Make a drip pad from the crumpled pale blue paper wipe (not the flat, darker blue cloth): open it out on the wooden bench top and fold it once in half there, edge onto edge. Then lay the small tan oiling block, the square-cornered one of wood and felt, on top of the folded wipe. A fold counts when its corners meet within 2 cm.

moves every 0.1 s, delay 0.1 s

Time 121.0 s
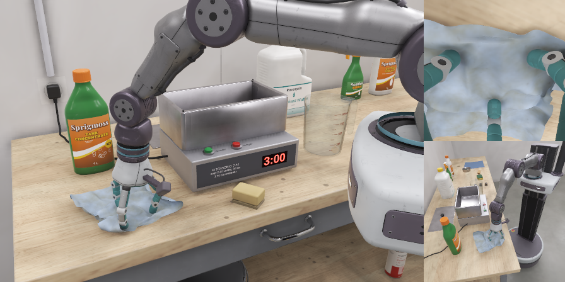C524 R458612412489599504406491468068t500458623i535520623m466520623e504516395

R496500499499500499500t500485499i508505500m492505500
R496500499i505503500
R496500498499500499500t500486499i508505500m492505500
R496500498t500491499i505503499
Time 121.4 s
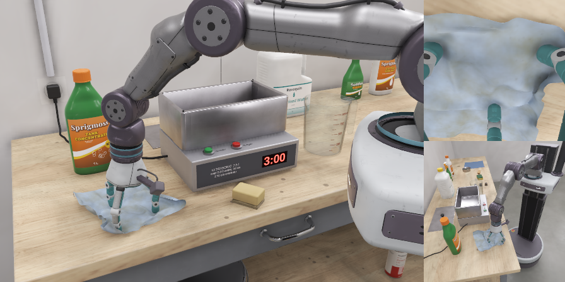C524 R456612411492600503405493468092t500442622i543525624m457525623e503520394

R496500498500500499500t500489499i509505500m492505500
R496500499t500495499i505503500m495503500
R495500499499500499500t500491498i509505500m492505500
R495500499499500498500t500499500i504503499m496503499
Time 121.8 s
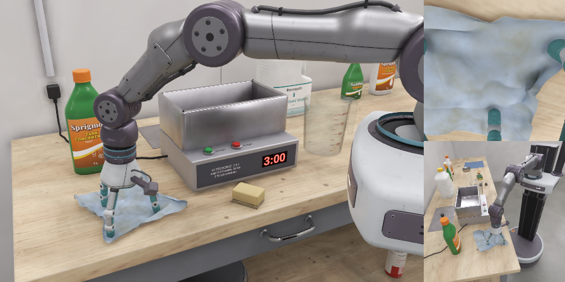C524 R454612411493600503405494468109t500432621i550529624m450529624e503523394

R496500499499500498500t500498502i508505500m492505500
R497500499t500502503
R498499499500500499500
R500497500i501501500
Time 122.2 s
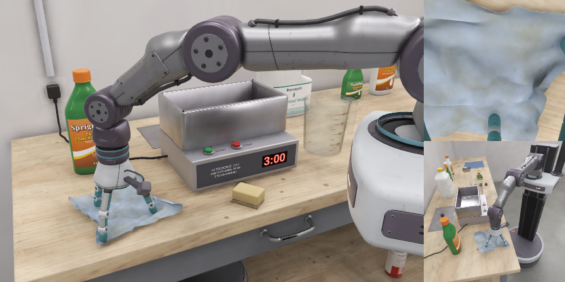C524 R451612410496600501405497468119t500430623i559534623m440534623e502529393

R501487501500500501500t500502501
R501474501t500501500
R502468500500500501500
R502470500
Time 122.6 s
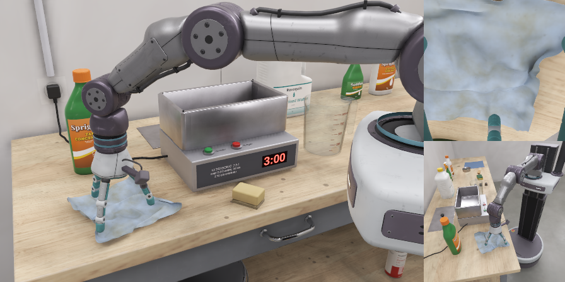C524 R451605410495600502405496468119t500432623i559534623m440534624e502523393

R502481500
R501493501
hold
hold
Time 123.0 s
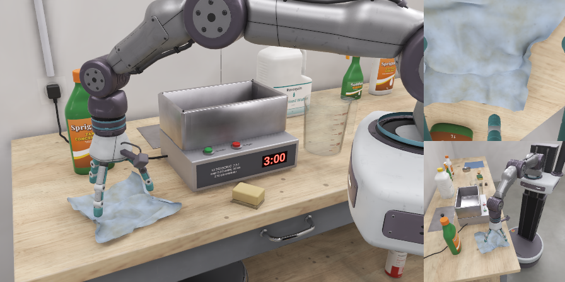C524 R451599410495600502405496468119t500432623i559534623m440534624e503516393

R497501511501512504500t500505500i495497500m505497500
R492502521501524508500t500512500i490494500m510494500
R490502524500527509500t500512500
R490502523500526508500t500510500i491495499m508495499
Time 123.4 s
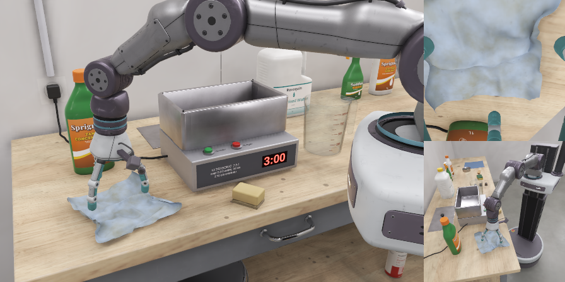C524 R448599417487599505401488495103t500442623i551529624m449529624e504518396

R492502521499524508500t500506500i491495499m508495499
R492501520499522508500t500505500i491495500m509495500
R493501518499520508500t500504500i490494500m510494500
R494502517499519507500t500505500i489494500m510494500
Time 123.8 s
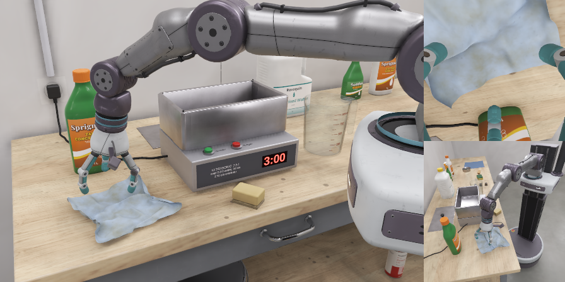C524 R444600425479597510407477528083t500449623i541523623m459524623e505523399

R494502515499517506500t500507500i490494500m510494500
R495501514499515506500t500508500i490494500m510494500
R496501513499513506500t500508500i490494500m510494500
R496500511499512505500t500508500i494497500m509495500
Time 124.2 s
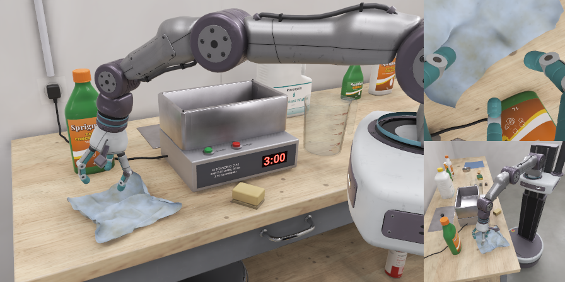C524 R441601431473595513419470550060t500458623i529517623m471517623e505527401

R497500509499510504500t500511500i495497500m505497500
R498501508499508504500t500512500i497498500m504498500
R498500507499507503500t500503499i495497499m505497499
R499500505499505502500t500512496i483490493m517490493
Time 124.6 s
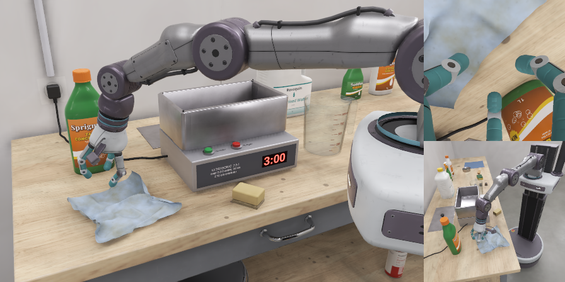C524 R439601435470594515427467560044t500469624i524514623m476514623e506530402

R500500504499504502500t500505499i496497499m505497499
Rt500512497i490494496m510494496
Rt500498502i508505503m491505503
hold
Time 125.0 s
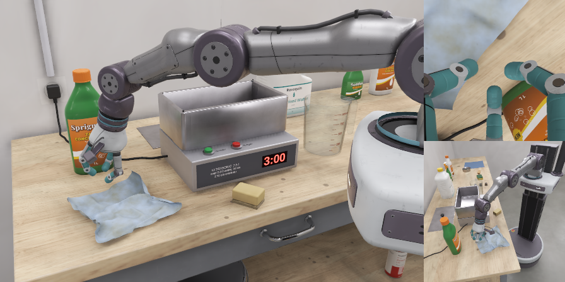C524 R439602436469594516430466563023t500478621i514508620m486508620e506533402

R501499501500500500500
hold
hold
R501509500502500505500t500501500i499500500m501500500
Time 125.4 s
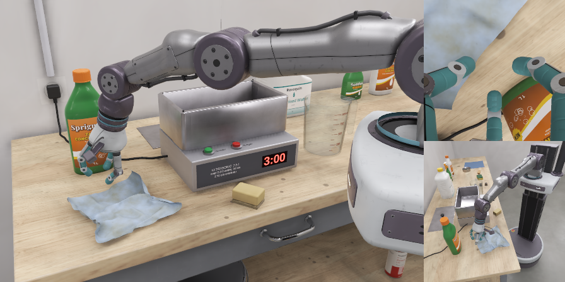C524 R439602436469594516430466563039t500473623i522513623m478513623e506534402

R500518501504500509500t500505499i495497499m506497499
R501518501503500507500t500501500i500500501m501500500
R501514501t500505498i495497498m505497498
R501509500t500499500i501501500m498501500
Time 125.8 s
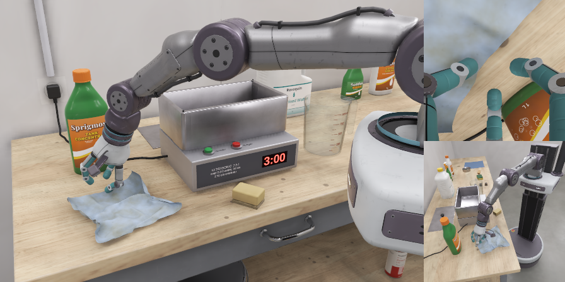C524 R438608436461590520434458562034t500476623i520512623m480512623e506530402

R502506500m498501501
R506503498499500498500t500498501
R511501495497500494500
R516502492495500491500t500497502
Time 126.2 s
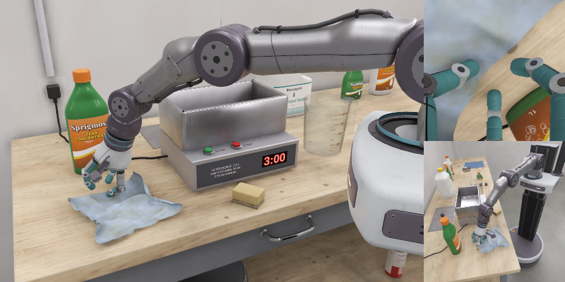C524 R440610435465592518432462563034t500478622i521512623m479512623e506532402

R520502491494500489500
R523502489494500487500t500495502
R523502489493500486500t500494502
R523503489493500487500t500493502
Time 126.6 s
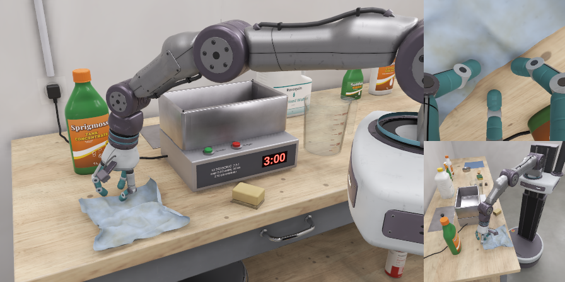C524 R448611431479597511428477565034t500478622i521512623m479512623e506531402

R522503489494500487500t500493502
R520503490494500489500
R517503492496500491500t500494502
R513503495497500493500t500494502
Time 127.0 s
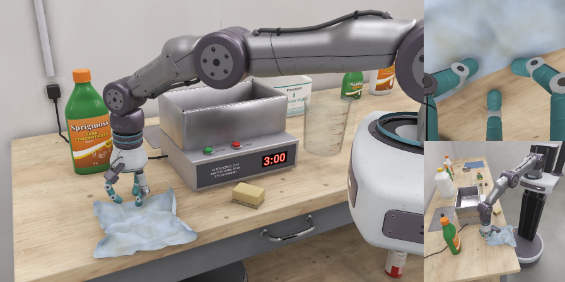C524 R457612426497600501425497566035t500476623i521512623m479512623e506534402

R509502497498500495500
R505502498
hold
Rt500496500i501500501
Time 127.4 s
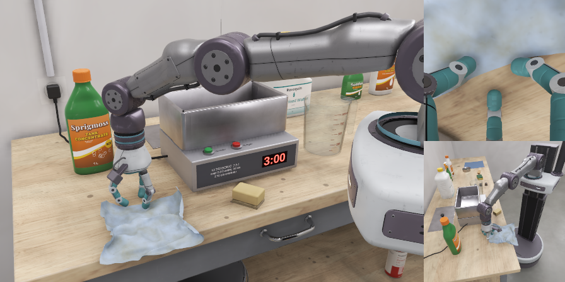C524 R459612425502600499425502566036t500474624i521512623m479512623e506536402

hold
R502502500500500500500t500497500
Rt500499500
Rt500501499i499500500m502499499
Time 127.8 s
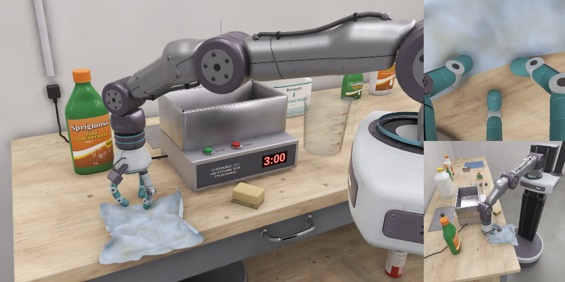C524 R459612425501600499425502566038t500471624i521512623m479512623e506535402

Rt500506498i494497498m506496498
Rt500510497i490494496m511494496
Rt500512496i488493495m512493495
Rt500508498i492495497m508495497
Rt500503500i498499500m503499500
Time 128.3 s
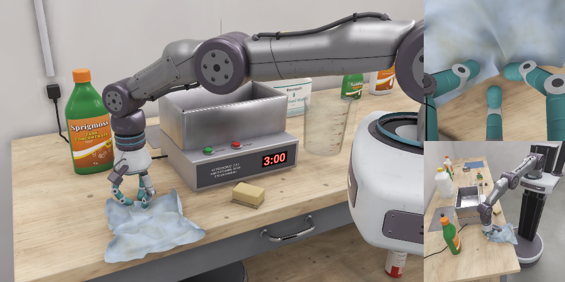C524 R459613425502600499425502566016t500482620i511506619m489506619e506536402

Ri501500502m499500502
Rt500499501i502501502m498501502
Rt500498502i502501503m497501502
Ri502501502
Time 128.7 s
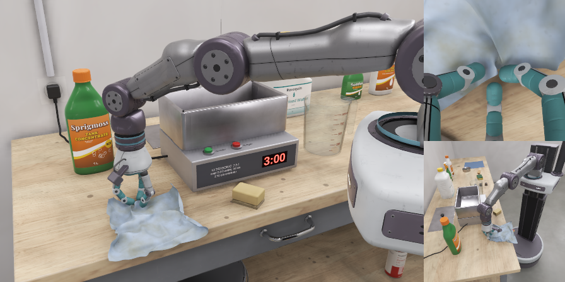C524 R459613425502600499425502566015t500483621i511506621m489506621e506535402

Ri502501502m498501502
hold
Ri502501501m499501501
Rt500497501i504502501m497502501
R500500501t500494501i508505501m492504501
Rt500492501i511506501m490506501
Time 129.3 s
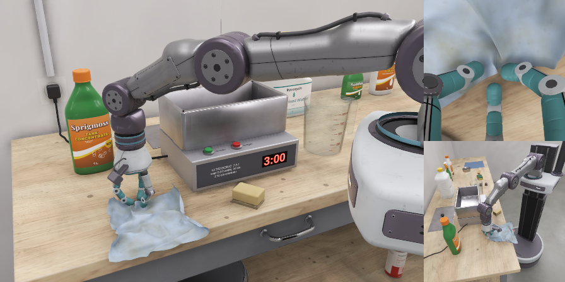C524 R459613425502600499425502566019t500481622i513507622m487507622e506535402

Rt500492501i510506501m490506501
R502501500t500494500i509505501m492505500
Rt500496500i507504501m493504500
Rt500497500i506504502m494503501
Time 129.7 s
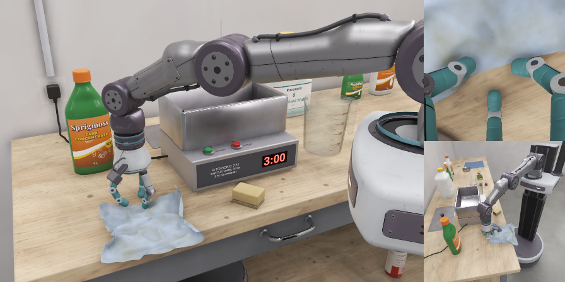C524 R459613425502600499425502566039t500473623i522513622m477513622e506536402

Rt500497500i508504502m494503501
Rt500499500m495503501
R501501501i507504502
Ri503502501m499501500
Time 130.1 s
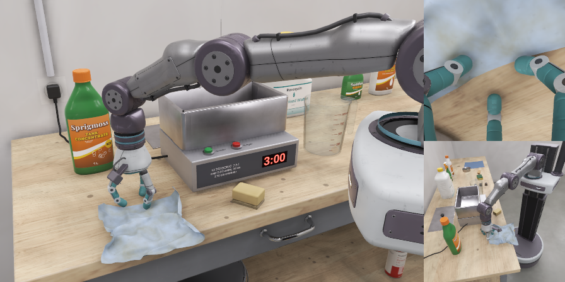C524 R459612425501600499425501566046t500471623i525514623m472516623e506536402

R501500501t500504499i495497499m506496499
R501495500500501501500t500508498i489494497m513493497
R501488500501504502500t500511497i485491495m515491495
R502485500501510502500t500497501i504502501m498501501
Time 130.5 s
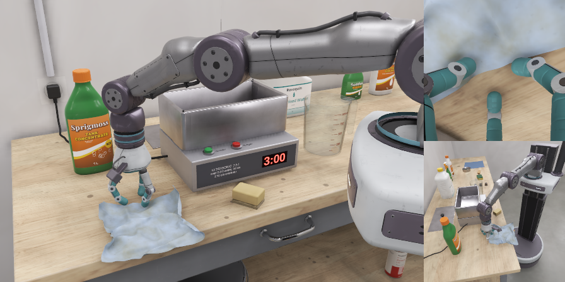C524 R458610425500600500427500568028t500478621i517510621m482510621e506531402

R502487500501516501500
R502490500500519501500
R501494501500518501500
R501498501500511500500
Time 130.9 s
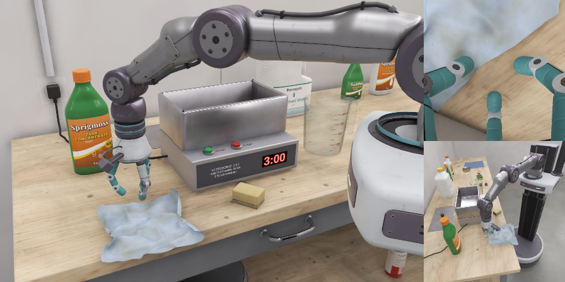C524 R459606425499600501444499583042t500472623i524514623m476514623e506525402

hold
R502499500
hold
hold
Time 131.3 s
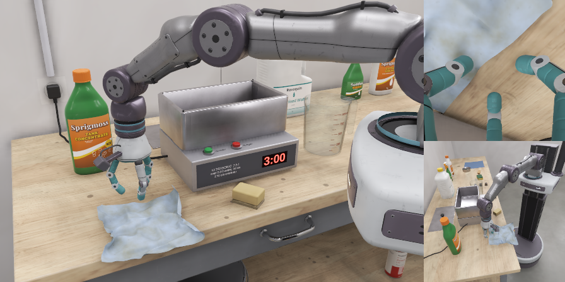C524 R459606425499600501449499586044t500472623i525514623m475514623e506525402

R496504499500507500500t500504500i497498500m503498500
R492509498500513501500t500504499i494497499m506497499
R494512498500513501500t500503500i497498500m503498500
R499511499500510500500t500505499i493496498m507496498
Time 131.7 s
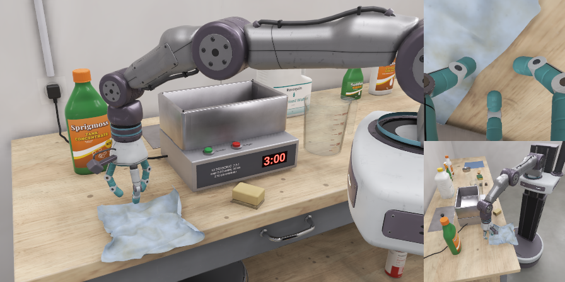C524 R456609424498600501462499593036t500475623i521512623m479512623e506532401

R501509500500505500500t500499500i501500500m500500501
R502507500t500504499i494497498m506497498
R502504499500500500500t500502501i499499501m501500501
R502501497499500499500t500503499i496498499m505497498
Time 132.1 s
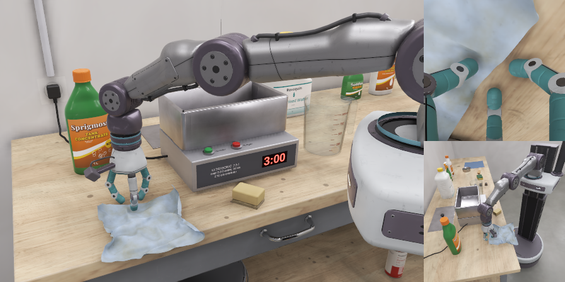C524 R456613424499600501466499594028t500478622i517510622m483510622e506536401

R503500496499500498500t500502501i499500502m502499501
R503500496t500503501i498499501m503498501
R503500496499500499500i498499501
R503500496499500498500t500504501i497498501m503498501
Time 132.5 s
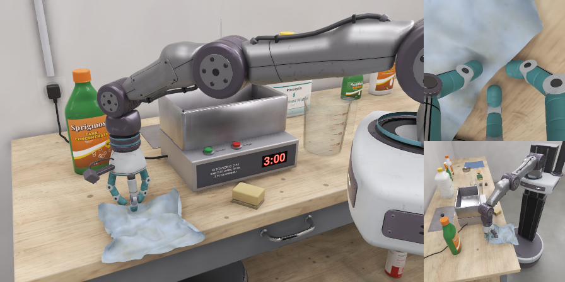C524 R457612422501600500466501594022t500482623i516509623m486508623e506536400

Rt500504500i496498500m503498500
Rt500503499i497498499m504498498
Rt500509495i489493494m512493493
Rt500515492i482490489m518489488
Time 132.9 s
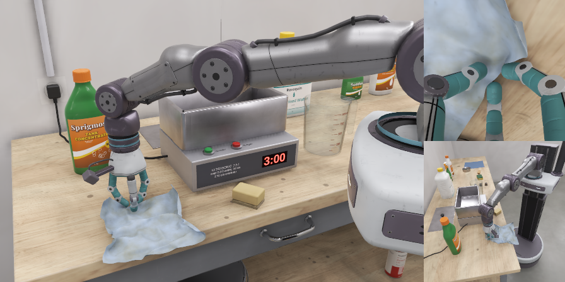C524 R457613422502600499466502594014t500486623i512507622m489506622e506538400

Rt500515492i482490488m518490488
Rt500509495i488493492m512493492
hold
Rt500508496i488493492
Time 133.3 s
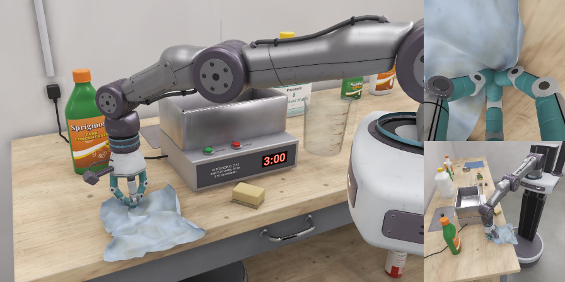C524 R457613422502600499466502594000t500494619i505503619m497502618e506538400

hold
Ri487493491m512493492
Rt500509495
Ri487492491
R501498501
R501488500500500501500t500510495m513493491
R502476500i486492490
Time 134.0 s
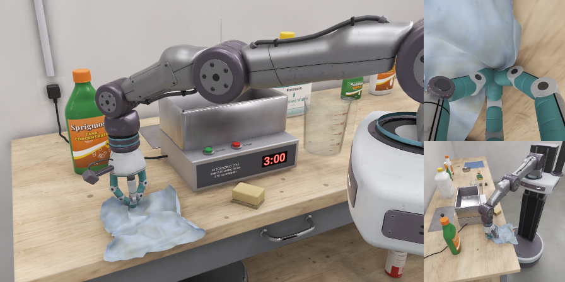C524 R457611422502600499466501594000t500494620i505503620m497502619e505535400

R503468498500500501500
R502465497
R501462496t500511494i485492490m514492490
R501464496500500500500
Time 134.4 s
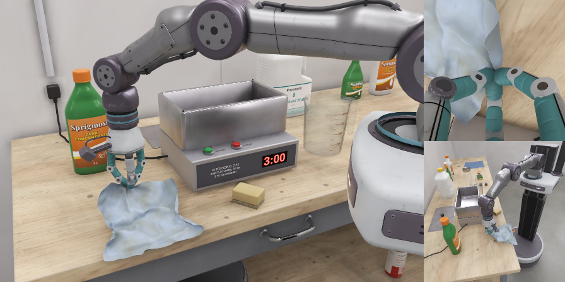C524 R457598421501600500466501594000t500494620i505503620m497502619e505521400

R502478497
R502492499i485491489
Rt500512493m515492489
hold
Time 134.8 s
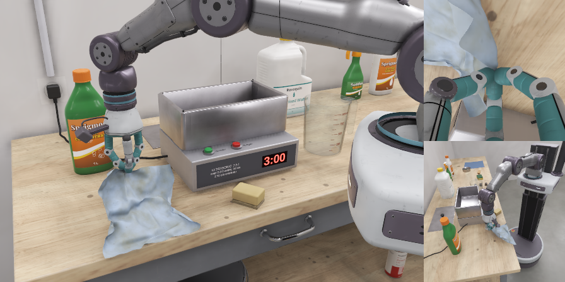C524 R457590420501600500466500594000t500494621i505503620m497502620e506513398

hold
Ri484491488
hold
hold
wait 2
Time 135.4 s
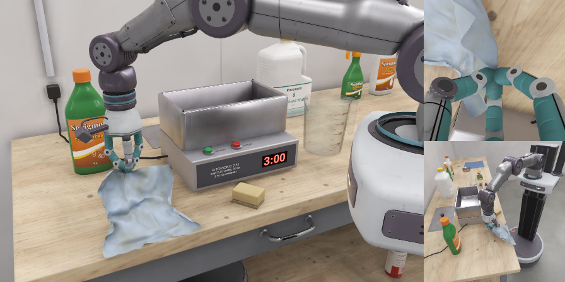C524 R457590420501600500466501594000t500494621i505503620m497502620e506513398

hold
hold
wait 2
R499499509501500502500
R497499517502500504500
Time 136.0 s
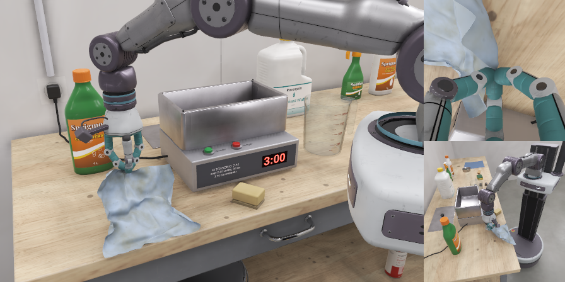C524 R456590421500600500466500594000t500494621i505503620m497502620e506514399

R497500522502500505500
R497500523503500506500
R496500519503500506500
R498500513502500504500
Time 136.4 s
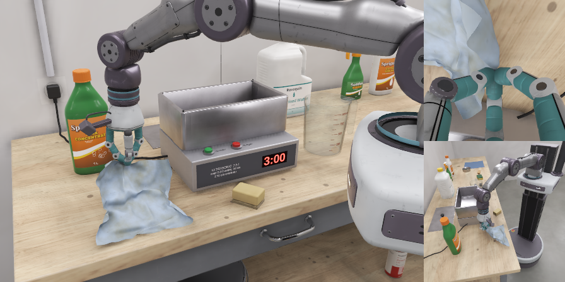C524 R455591429493600504467494594000t500494621i505503620m497502620e507515402

R501501504501500503500
R503502496
R505502489501500501500
R508501483501500502500
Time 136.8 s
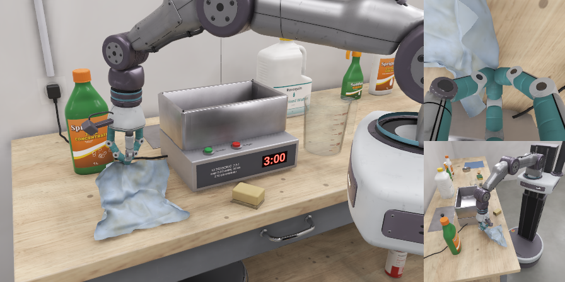C524 R455591430490599505467491594000t500494621i505503620m497502620e508514403

R510499479501500504500
R511499477502500506500
R511501475502500507500
R511502476502500507500
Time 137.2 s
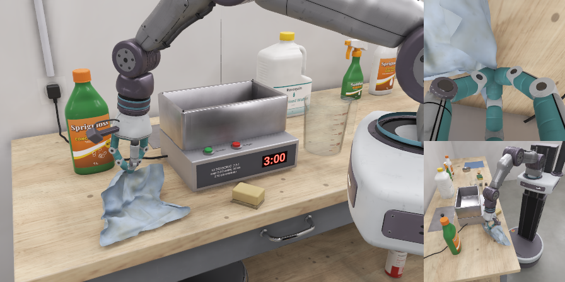C524 R458592420483598508468487594000t500494621i505503620m497502620e509502398

R508502485
hold
hold
hold
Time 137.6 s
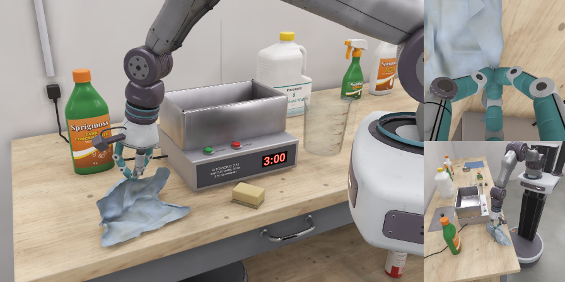C524 R460593415478597509468484593000t500494621i505503620m497502620e510497395

R501499500
hold
hold
hold
R505502493501500504500
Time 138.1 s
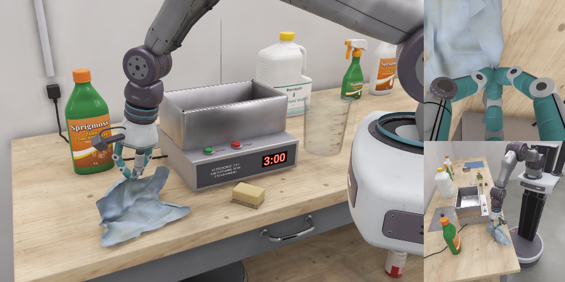C524 R460592415478597509468484593000t500494621i505503620m497502620e510497395

R509505485502500508500
R511508482502500509500
R510510483502500509500
R509513484502500509500
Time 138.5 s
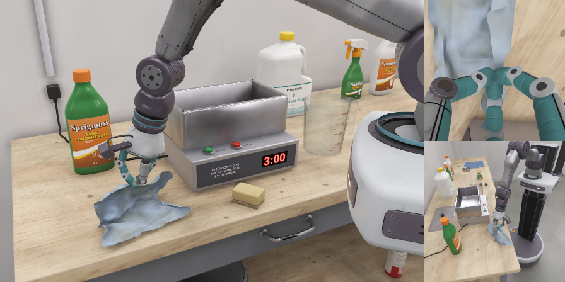C524 R463595409468594512470478593000t500494621i505503620m497502620e510494391

R508513486502499509500
R505508491501500506500
R502503497500500502500
R501500500
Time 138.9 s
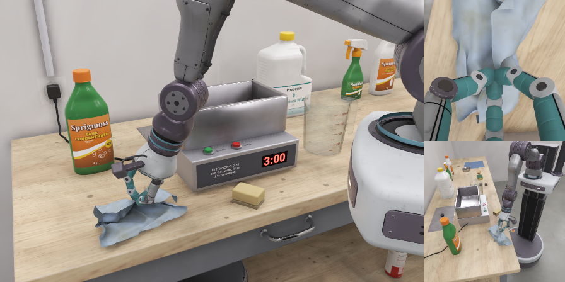C524 R465600404459590514472473592000t500494621i505503620m497502620e509495390

hold
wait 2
R503505496501496499500
R505511491503491498500
R506514490503490498500
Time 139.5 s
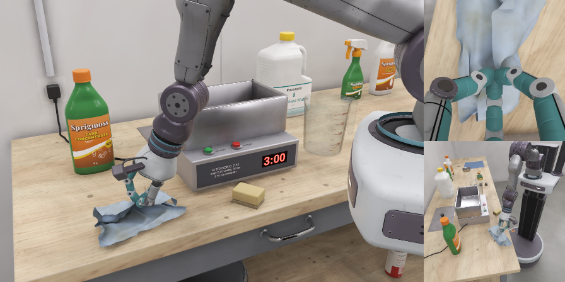C524 R465601403459590513470473591000t500494621i505503620m497502620e508496390

R505514491502491497500
R505513492502492497500
R504511494502494498500
R503507497501497499500
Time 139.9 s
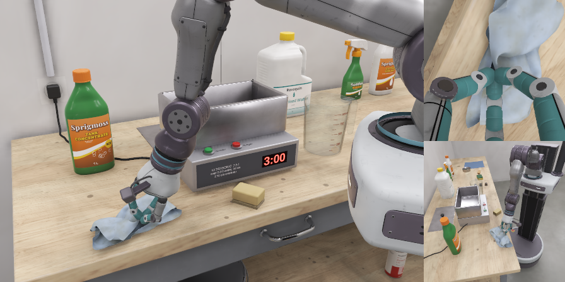C524 R467607399461591511455471585000t500494621i505503620m497502620e506501388

hold
hold
R502499500500500500500
hold
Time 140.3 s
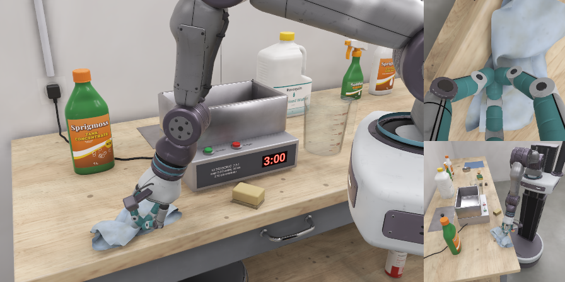C524 R467609398462592511454471584000t500494621i505503620m497502620e505502388

R501499501t500506496i490494493m508495494
R501498500499500498500t500497500i500500499m498501500
R505492494497500493500t500487502i511506502m487508503
R509485488496500488500t500491502i509505502m489506503
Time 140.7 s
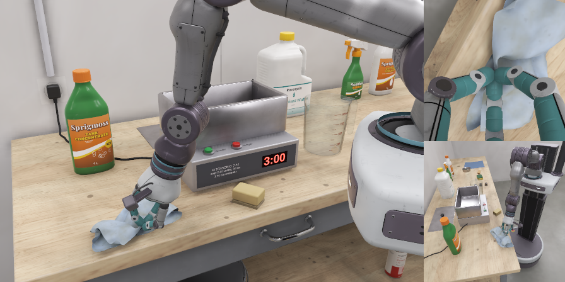C524 R468607397466594509452474584003t500490622i507504621m494503620e506500387

R507477489496499485500t500486502i514508503m485509503
R503472495496500484500t500494500i507504501m493504501
R498472503496500484500t500489500i511506501m489506501
R496476508497500486500i507504500
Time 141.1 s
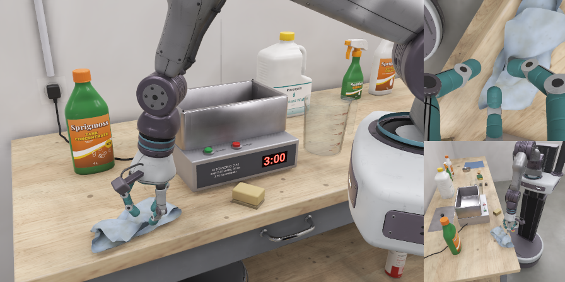C524 R470598394485599504449489585029t500479623i518511623m482510623e508494385

R497485507498500491500
hold
hold
hold
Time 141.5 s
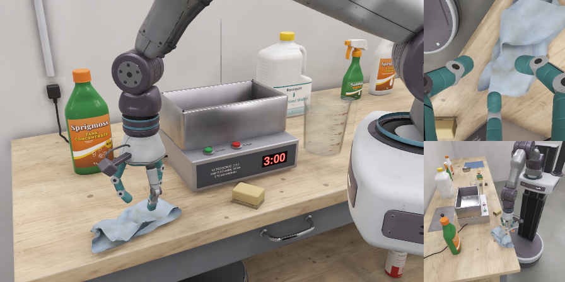C524 R468593396496600501448497585043t500472623i524514623m475514624e508494386

R502500500
hold
R499500502500491499500t500488500i510506500m490506499
R496501503500475499500t500484500i514508500m486508499
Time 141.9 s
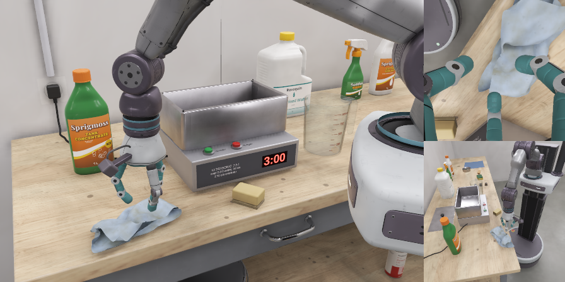C524 R468593396496600501443497582047t500469623i526515623m474515624e508494386

R493503505501464499500t500486500
R492503505500460499500m493504500
R492503505500459498500
R492502505500459498500
